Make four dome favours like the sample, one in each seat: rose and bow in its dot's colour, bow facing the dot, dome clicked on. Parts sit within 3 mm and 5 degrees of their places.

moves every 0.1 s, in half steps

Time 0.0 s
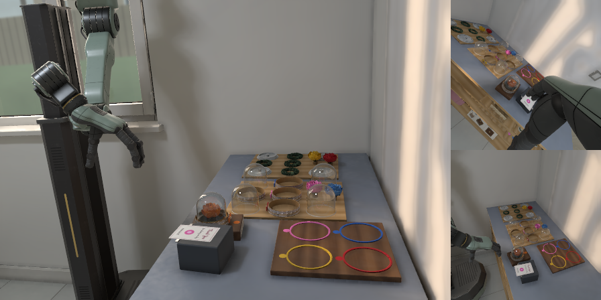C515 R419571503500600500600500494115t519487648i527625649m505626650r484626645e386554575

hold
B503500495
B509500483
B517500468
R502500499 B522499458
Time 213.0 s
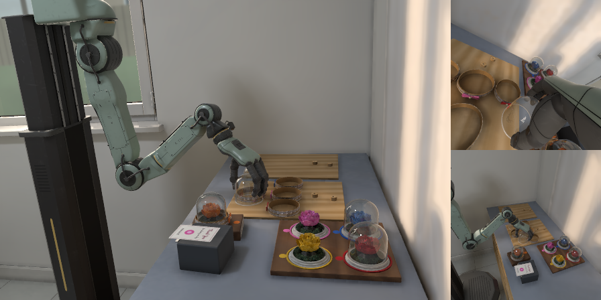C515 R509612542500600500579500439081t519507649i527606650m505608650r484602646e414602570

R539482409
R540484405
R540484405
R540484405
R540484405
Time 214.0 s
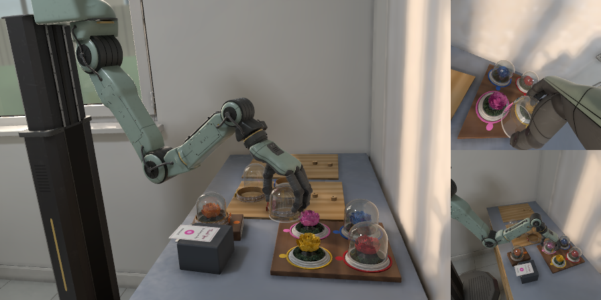C515 R532602488499600501579501439080t521507649i527606650m505608650r484602646e444588543

R538492413
R534504424
R527520441t499505500m499499500
R519538459
R512554476
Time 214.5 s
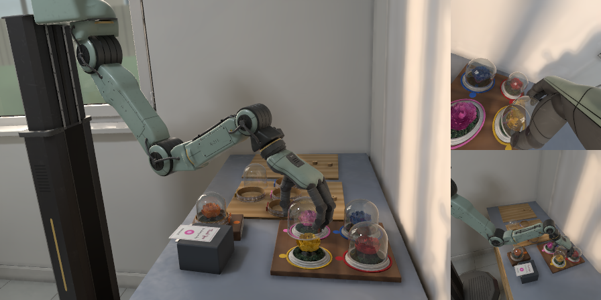C515 R540605469499600501579501439080t520508649i527606650m505607650r484602646e451579532

R507554489
R503546497
R502530500
R500514502
hold
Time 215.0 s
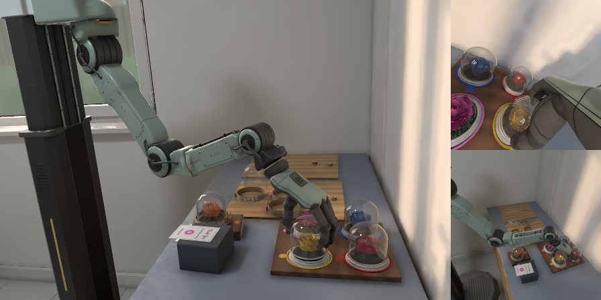C515 R541615467500600500579500439083t520505649i527607650m504608650r484602646e449580533

hold
hold
R501508502
R503516505
R501518504
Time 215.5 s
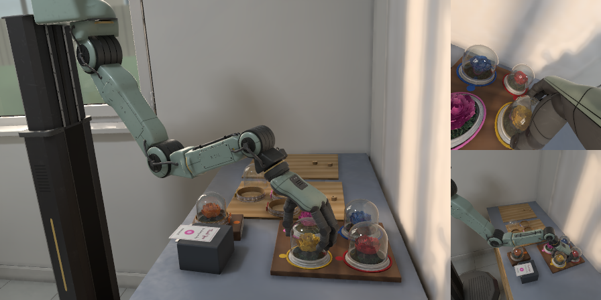C515 R541617467500600500579500439084t519505648i528608650m504608650r484602646e449581533

R501514502
R500508500
hold
R500502500
hold
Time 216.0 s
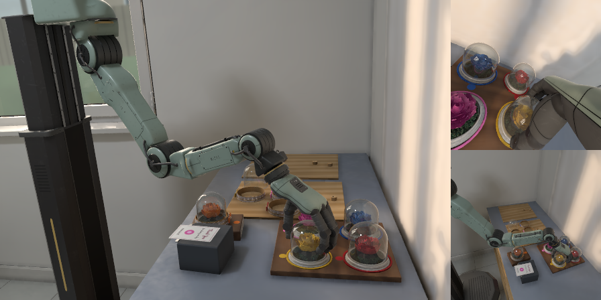C515 R541619467500600500579500439085t519504648i528608650m504608650r484602646e449581534

Rm501499500
Rt500504500i500497500
Rt500499500i500501500m499500500
Rm500501500r500501500
Rt500499500i500501500m500501500
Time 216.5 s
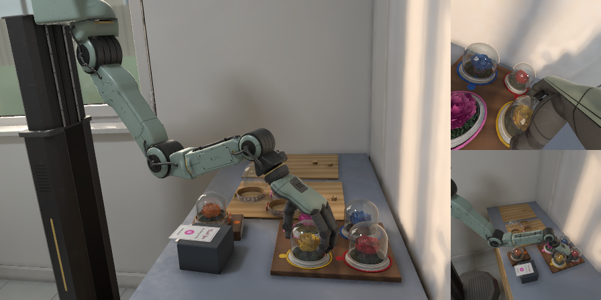C515 R542619467500600500579500439087t519503648i528609650m504609650r484602646e449581534

Ri500501500m500502500r500502500
Rt500499500i500502500m500502500r500503500
Rt500494500i500505500m500505500r500506500
Rt500492500i500508500m500508500r500512500
Rt500493500m501507500r500513500
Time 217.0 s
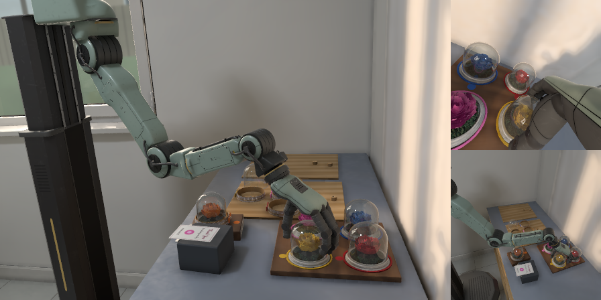C515 R542619467500600500579500439102t519496648i528617650m504616650r484613646e449581534

hold
Rm501501500
hold
R500490500
R500476500
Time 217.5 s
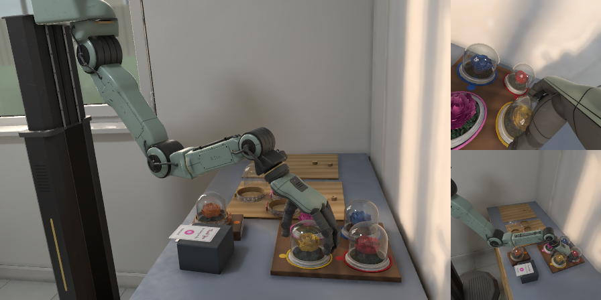C515 R542617467500600500579500439106t519494648i528618650m505618650r484618646e449581534

R499458504
R497440512
R495438528
R493448544
R490466555500492502500
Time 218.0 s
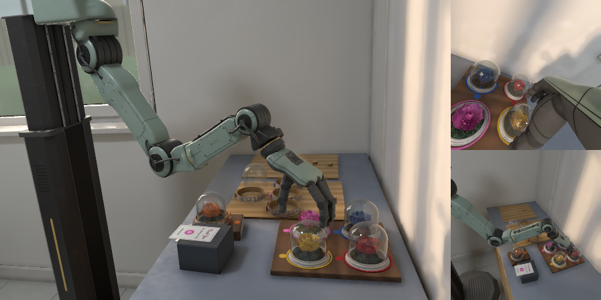C515 R540603475500600499579499439106t519494648i528618650m505618650r484619646e450581535

R488482563501480502500
R487494577502472500500
R483504593502474500500
R480506602502476500500
R481506607502476500500
